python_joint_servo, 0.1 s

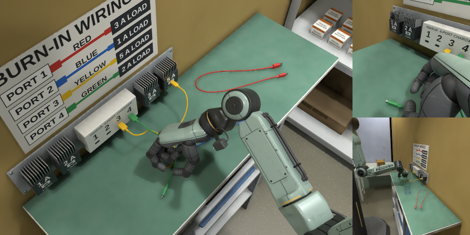R joints 73 1 107 42 -90 -22, 364 -329 45, 26 39 -88, 83 -56 0, 6, tips 22 38 129, 24 75 131, 8 52 90, -13 49 80. Torso joints 710. Base. Camera 443 101 928, -12 -55 -82, -98 21 0
arm.servo_j([1.271, 0.018, 1.871, 0.734, -1.570, -0.390])
arm.gripper.move(0.006)
arm.move_thumb(0.022, 0.038, 0.129)
arm.move_index(0.024, 0.075, 0.131)
arm.move_middle(0.008, 0.052, 0.090)
arm.move_ring(-0.013, 0.049, 0.080)
torso.move(0.710)
base.move(0.000, 0.000, 0.000)

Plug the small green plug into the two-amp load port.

arm.servo_j([1.261, 0.013, 1.875, 0.733, -1.569, -0.389])
arm.move_index(0.024, 0.074, 0.131)
